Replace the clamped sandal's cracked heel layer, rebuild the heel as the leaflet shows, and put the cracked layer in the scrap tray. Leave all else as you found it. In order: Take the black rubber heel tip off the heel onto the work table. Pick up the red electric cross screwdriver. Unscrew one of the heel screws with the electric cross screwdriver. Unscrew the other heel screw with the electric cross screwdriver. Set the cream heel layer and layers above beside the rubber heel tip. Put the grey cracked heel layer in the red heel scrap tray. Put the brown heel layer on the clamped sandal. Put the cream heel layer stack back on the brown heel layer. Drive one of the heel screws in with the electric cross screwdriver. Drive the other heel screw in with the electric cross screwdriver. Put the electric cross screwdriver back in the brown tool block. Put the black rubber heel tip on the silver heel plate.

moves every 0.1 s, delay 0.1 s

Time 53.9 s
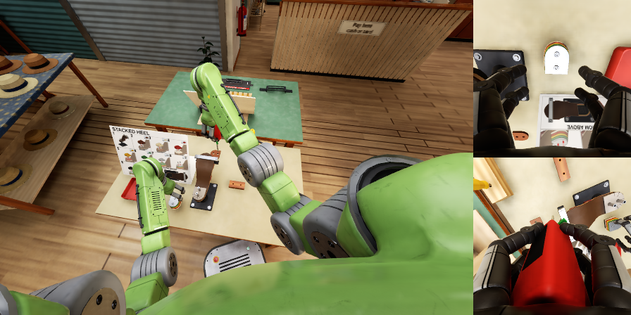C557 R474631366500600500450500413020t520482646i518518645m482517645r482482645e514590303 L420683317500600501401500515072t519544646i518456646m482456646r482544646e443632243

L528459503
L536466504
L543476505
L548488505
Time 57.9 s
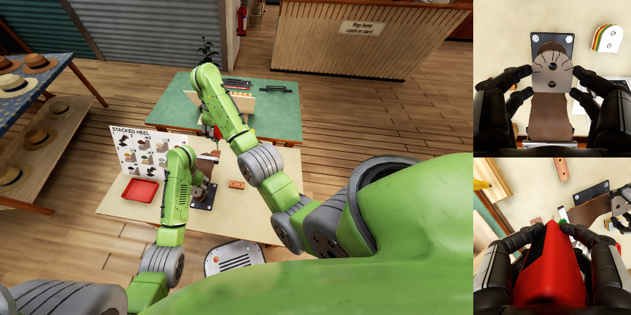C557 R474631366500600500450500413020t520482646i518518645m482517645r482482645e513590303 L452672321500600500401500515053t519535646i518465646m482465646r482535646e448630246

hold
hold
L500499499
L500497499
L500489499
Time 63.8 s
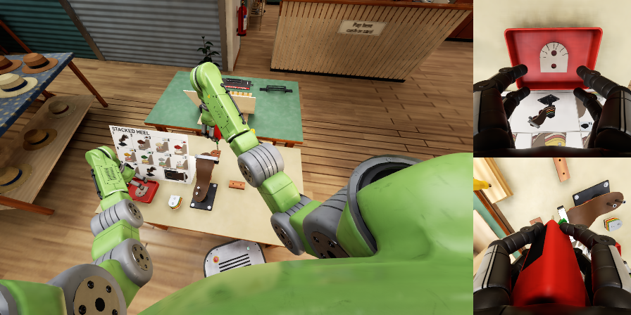C557 R474630366500600500450500413020t520482646i518518645m482517645r482482645e514590303 L366689334500600501403499523067t519541646i518458647m482458646r482542647e414619272

L511463502499517499500
L511463503499518499500
L511463503499518500500
L512463503499518500500
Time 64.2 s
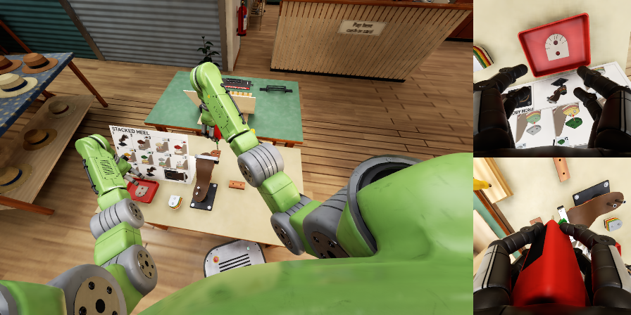C557 R474630366500600500450500413020t520482646i518518645m482517645r482482645e514590303 L370673335500600501411499546068t519542646i518458647m482458646r482542647e416615272

L512462502499518499500
L511462502499517499500
L511463503500517500500
L511463503500518500500
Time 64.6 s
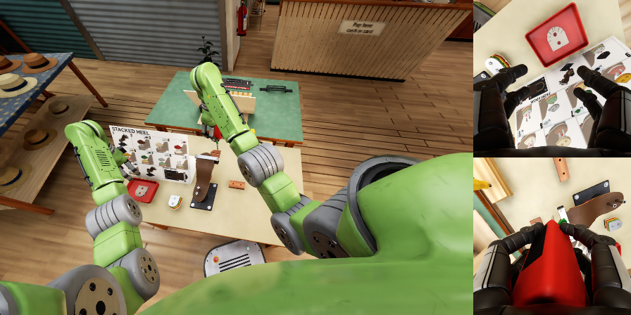C557 R474630366500600500450500413020t520482646i518518645m482517645r482482645e514590303 L375658337500600500426500568068t519542646i518458647m482458646r482542647e418608273

L511465502499517500500
L510467502499515500500
L508474501499512500500
L506482500500508499500
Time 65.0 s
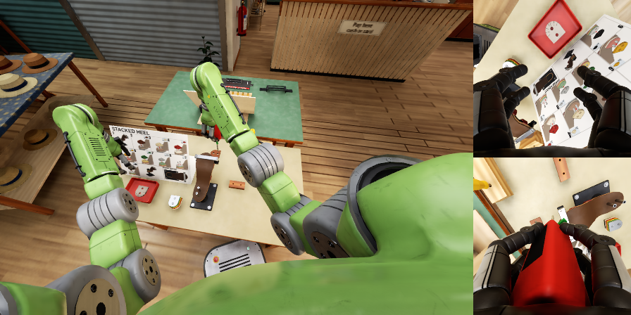C557 R474630366500600500450500413020t520482646i518518645m482517645r482482645e514590303 L379643338499600500446500584068t519542646i518458647m482458646r482542647e419600274

L504491500500504499500
hold
hold
hold
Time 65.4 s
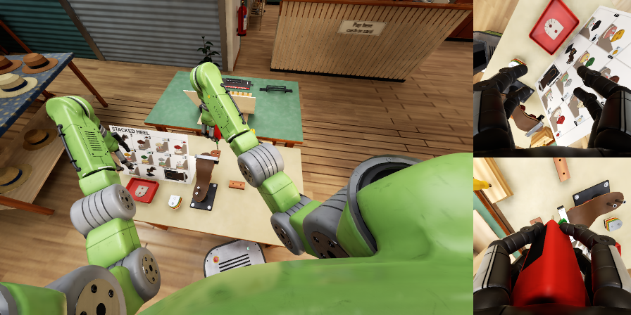C557 R474630366500600500450500413020t520482646i518518645m482517645r482482645e514590303 L380638339500600500452500588068t519542646i518458647m482458646r482542647e419596275

L501499498
hold
B500500497
B501500489
B502501476
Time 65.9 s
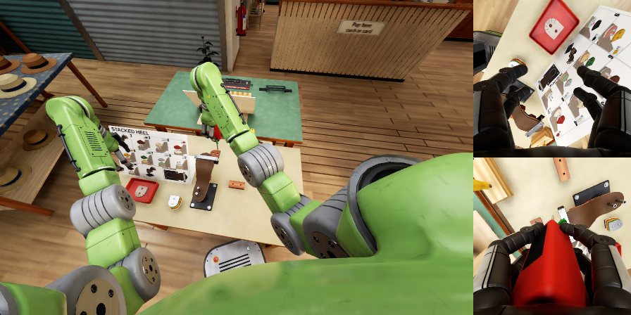C557 R474630366500600500450500413020t520482646i518518645m482517645r482482645e514590303 L380638339500600500452500588068t519542646i518458647m482458646r482542647e419596275

B503503462
B504504451
B505504442
B505505434
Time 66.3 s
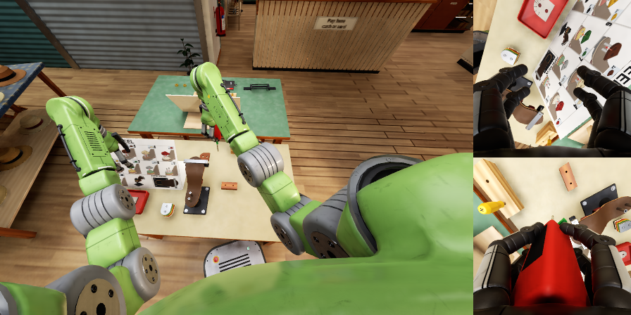C557 R474630366500600500450500413020t520482646i518518645m482517645r482482645e513590303 L380639339500600500452500588068t519542646i518458647m482458646r482542647e419596273

R502498499 B505506427
B505506424
B506505424
B506505425
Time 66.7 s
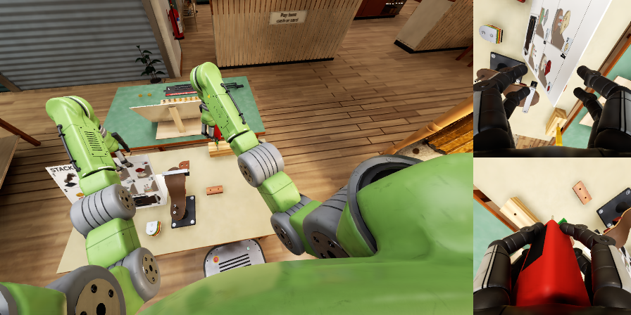C557 R474630366500600500450500413020t520482646i518518645m482517645r482482645e512590303 L380638338500600500452500588068t519542646i518458647m482458646r482542647e419596272

B506505430
B505505436
B504504444
B503503453
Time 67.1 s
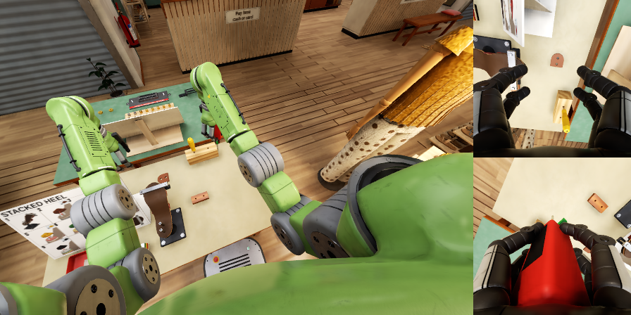C557 R474630366500600500450500413020t520482646i518518645m482517645r482482645e512590303 L380639338500600500452500588068t519542646i518458647m482458646r482542647e419596273

B503503465
B502502478
hold
hold
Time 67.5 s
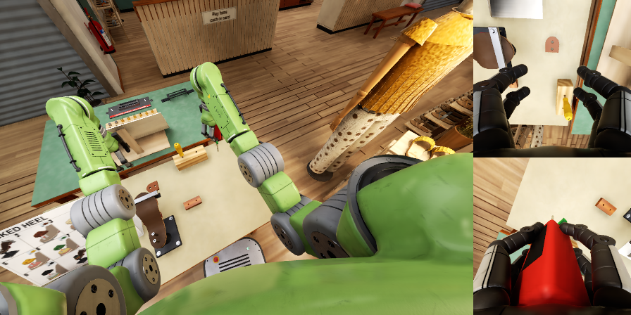C557 R474630366500600500450500413020t520482646i518518645m482517645r482482645e513590303 L380638338500600500452500588068t519542646i518458647m482458646r482542647e419596274

hold
hold
hold
hold
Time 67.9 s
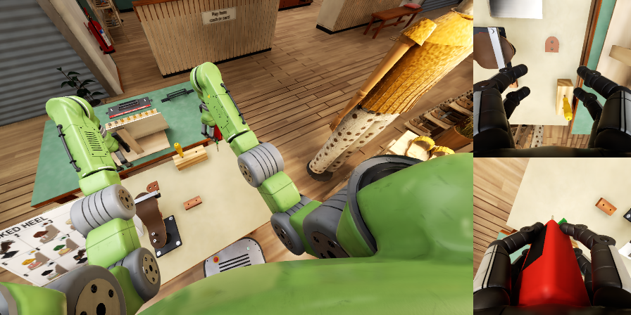C557 R474630366500600500450500413020t520482646i518518645m482517645r482482645e514590303 L380638339500600500452500588068t519542646i518458647m482458646r482542647e420596275

L502508499
L501520499
L501533499
L501542498500501500500
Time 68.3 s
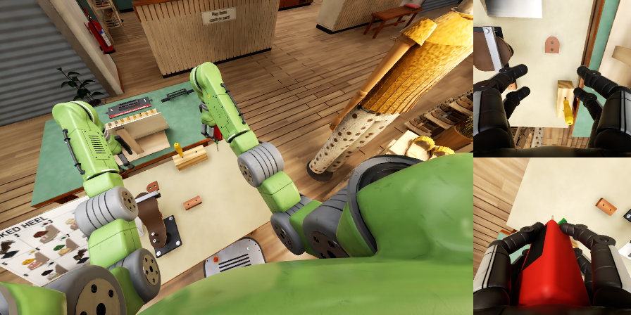C557 R474630366500600500450500413020t520482646i518518645m482517645r482482645e514590303 L380644339500600500452500588068t519542646i518458647m482458646r482542647e419599275

L501547498
L501549499
L502550499
L502550499501501501500
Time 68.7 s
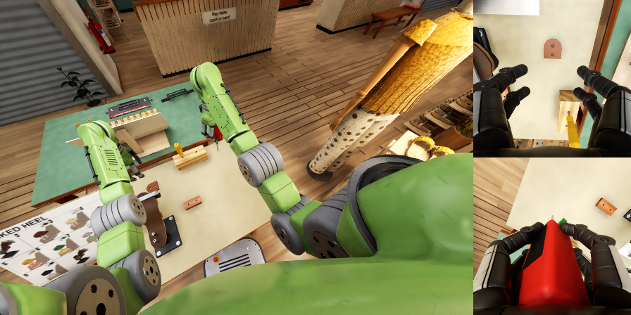C557 R474630366500600500450500413020t520482646i518518645m482517645r482482645e514590303 L380666338501600499453502588068t519542646i518458647m482458646r482542647e420610274

L501550499
L501549499
L501543499
L501536499
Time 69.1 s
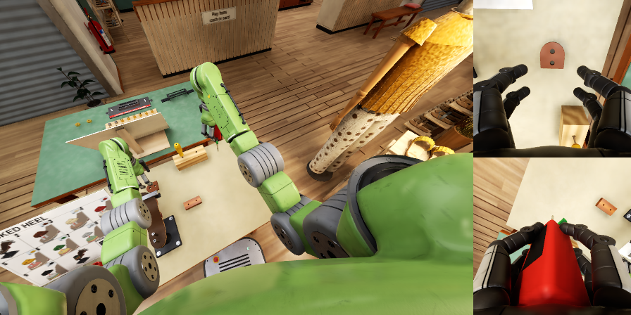C557 R474630366500600500450500413020t520482646i518518645m482517645r482482645e514590303 L380687338501600499454501589068t519542646i518458647m482458646r482542647e421618273

L501527499
L501520499
L501510499
hold
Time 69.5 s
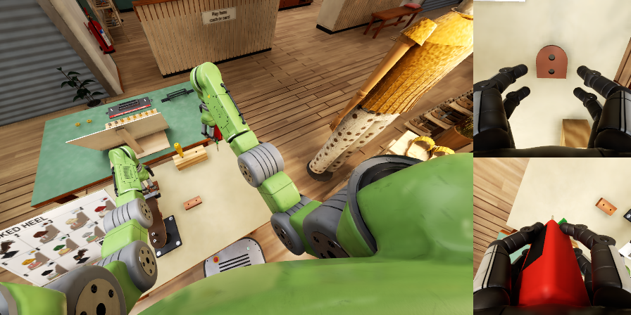C557 R474630366500600500450500413020t520482646i518518645m482517645r482482645e514590303 L380699338500600499454501589068t519542646i518458647m482458646r482542647e420621274

hold
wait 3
L501498499
hold
hold
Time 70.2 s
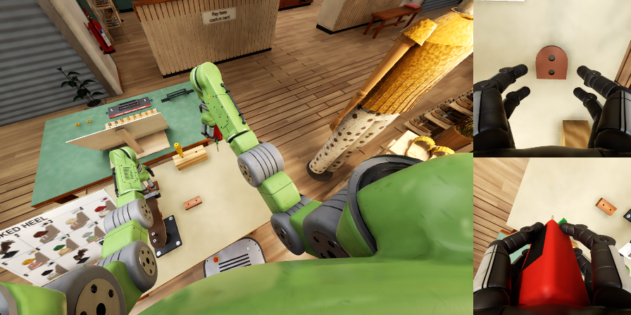C557 R474630366500600500450500413020t520482646i518518645m482517645r482482645e514590303 L380699338500600500454500589068t519542646i518458647m482458646r482542647e420621274

hold
L501504499
L501511499
L501517498
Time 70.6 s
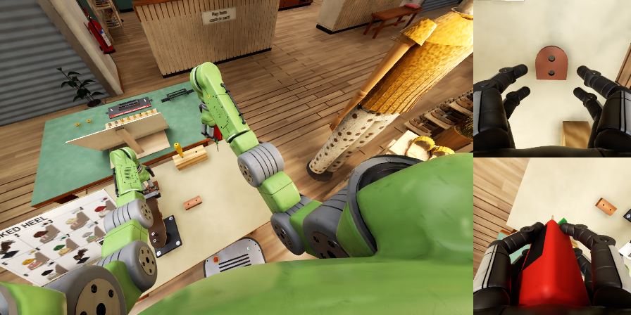C557 R474630366500600500450500413020t520482646i518518645m482517645r482482645e514590303 L380701339500600499454501589068t519542646i518458647m482458646r482542647e420621274

L501520498
L501518499
L501512499
L501505499
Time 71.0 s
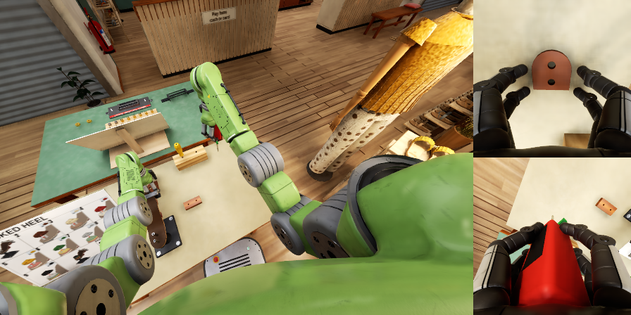C557 R474630366500600500450500413020t520482646i518518645m482517645r482482645e514590303 L380709338500600499454501589068t519542646i518458647m482458646r482542647e419621276

L501501498
Lr500501500
Lt500497500i500502500m500503500r500497500
Lt500495500i500505500m500505500r500495500
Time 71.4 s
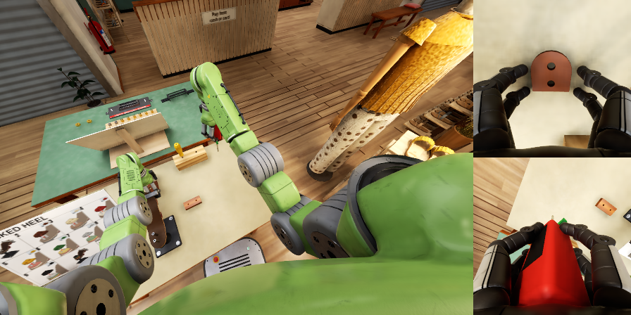C557 R474630366500600500450500413020t520482646i518518645m482517645r482482645e514590303 L380709339500600500454500589068t519542646i518458647m482458646r482542647e418622276

Lt500495500
Lt500495500m500505500r500495500
Lt500495500i500505500m500505500r500495500
Li500505500r500495500
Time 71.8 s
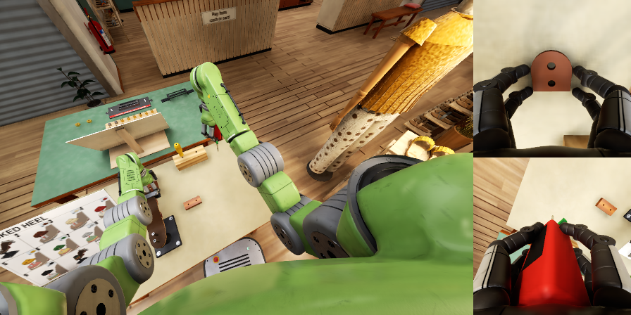C557 R474630366500600500450500413020t520482646i518518645m482517645r482482645e514590303 L380709339500600500454500589059t519536647i518461647m482463646r482540647e419621276

L502501498500500500500t499500500i500505500r500495500
Lt500501500i500505500m500499500r500495500
Lt500496500m500505500
Lt500493499i500507499m500507499r500494499
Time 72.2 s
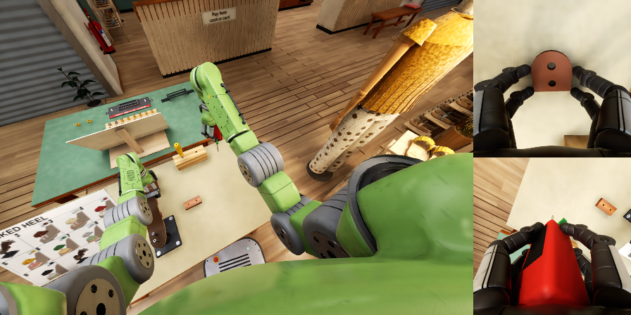C557 R474630366500600500450500413020t520482646i518518645m482517645r482482645e514590303 L380709339500600500453500589057t518536647i518463647m482464646r482537647e419622276

L501501498t500494499i500507499r500493499
Lm500507499r500493499
hold
L501499498
L501497498
L501493498
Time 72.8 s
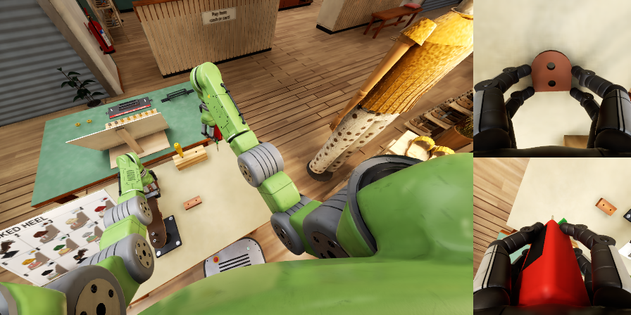C557 R474630366500600500450500413020t520482646i518518645m482517645r482482645e514590303 L380709339500600500454500589054t518534646i518463646m482465646r482536646e419622276

L501488499
L502485499
L501484499
L501490498
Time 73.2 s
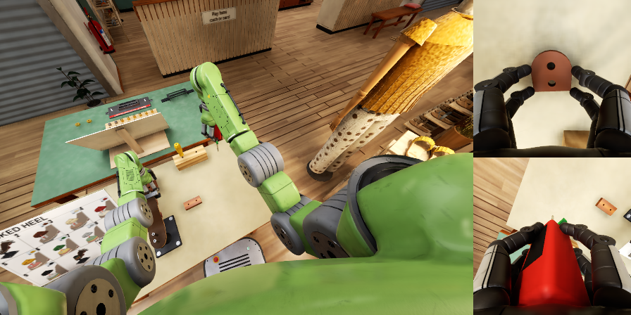C557 R474630366500600500450500413020t520482646i518518645m482517645r482482645e514590303 L380705338500600500454500589054t518534646i518463646m482465646r482536646e420622274

L501496499
Rt499520491i500467482r500531484
hold
L501497499
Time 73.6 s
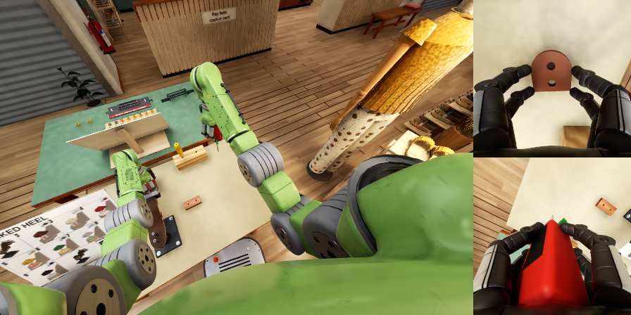C557 R474630366500600500450500413020t520482646i518518645m482517645r482482645e514590303 L380703338500600500454500589054t518534646i518463646m482465646r482536646e420622274

L501488499
L501479499
L503471499500499500500
L506466500500498500500
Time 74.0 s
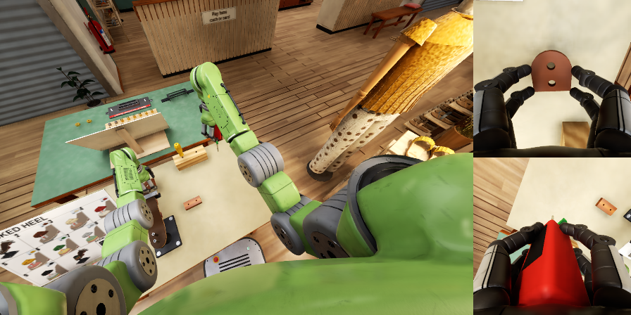C557 R474630366500600500450500413020t520482646i518518645m482517645r482482645e514590303 L380699338500600500454500589054t518534646i518463646m482465646r482536646e420621273

L517467503500495500500
L528471506500491500500
L539476509499487500500
L546480510499485499500
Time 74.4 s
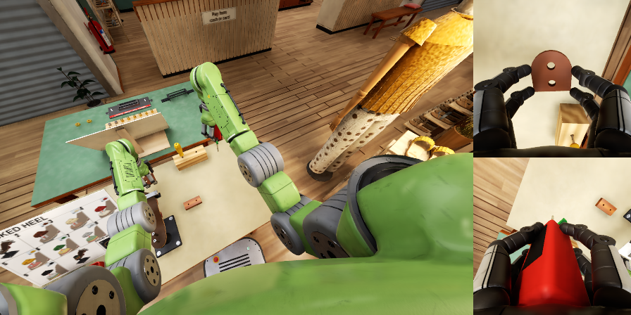C557 R474630366500600500450500413020t520482646i518518645m482517645r482482645e514590303 L386685340499600501447499585054t518534646i518463646m482465646r482536646e424621271

L549482504499483499500
L549483497500483500500
L549484488500483500500
L547484481500483499500
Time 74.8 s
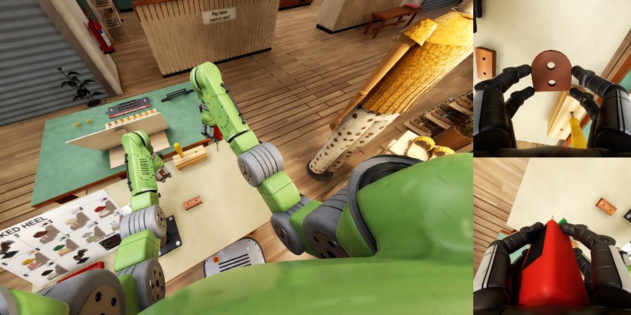C557 R474630366500600500450500413020t520482646i518518645m482517645r482482645e514590303 L406677342499600501428499570054t518534646i518463646m482465646r482536646e433622269

L545485477499483499500
L545486476499484499500
L545487476499484499500
Re499501502 L544487477499484499500e513498480
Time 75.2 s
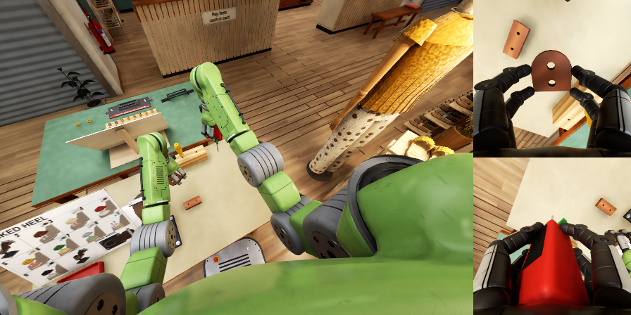C557 R474630366500600500450500413020t520482646i518518645m482517645r482482645e514590303 L426671334499600501413499550054t518534646i518463646m482465646r482536646e441625259

L543487477499484499500
L540488478499486499500
L531491482499489499500
L521493488499492499500
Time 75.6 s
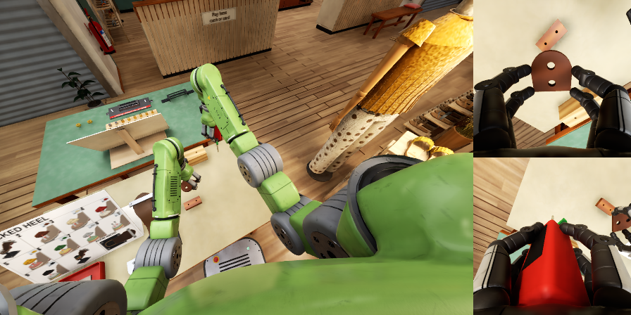C557 R474631366500600500450500413020t520482646i518518645m482517645r482482645e513591303 L444666324499600501404499529054t518534646i518463646m482465646r482536646e447626250

L511497494
L504499498
hold
hold
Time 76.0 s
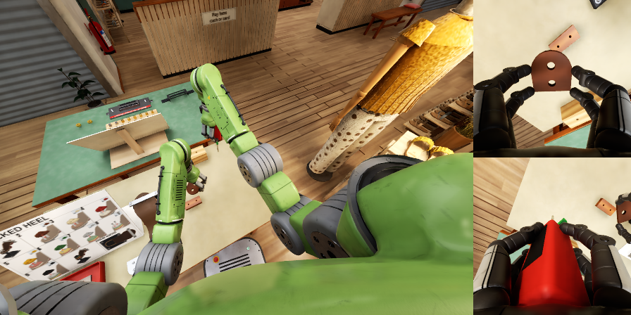C557 R474631366500600500450500413020t520482646i518518645m482517645r482482645e513591304 L449665322500600500402500522054t518534646i518463646m482465646r482536646e448626248

hold
hold
hold
L500500498
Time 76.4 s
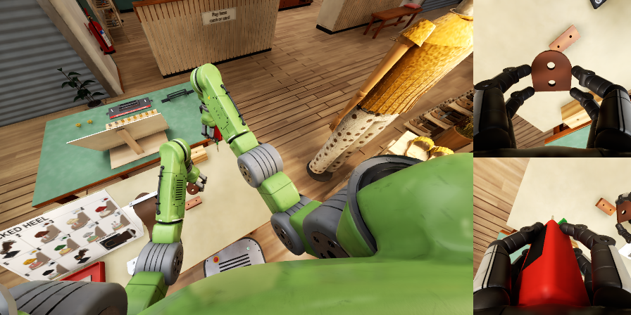C557 R474631366500600500450500413020t520482646i518518645m482517645r482482645e513591303 L449665322500600500402500522054t518534646i518463646m482465646r482536646e448625248

L500500498
hold
hold
B500500503
B499499512
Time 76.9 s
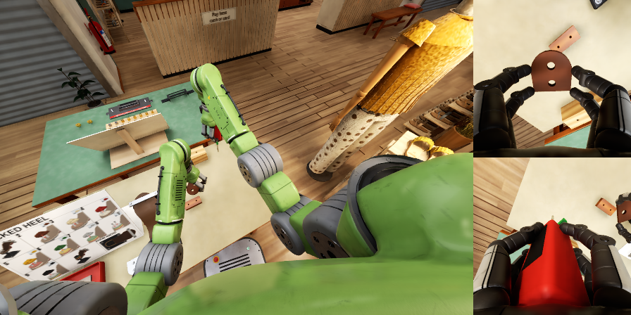C557 R474631366500600500450500413020t520482646i518518645m482517645r482482645e513591303 L449665321500600500402500522054t518534646i518463646m482465646r482536646e448626248

B498497525
B497495538
B496494549
B496494559
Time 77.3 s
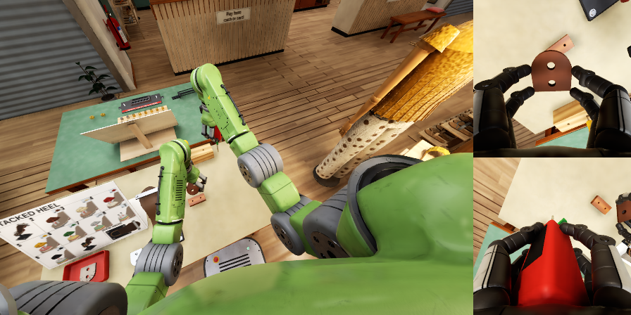C557 R474631366500600500450500413020t520482646i518518645m482517645r482482645e515591303 L449665321500600500402500522054t518534646i518463646m482465646r482536646e448626248

B495493566
B495492572
B495492575
B495492576
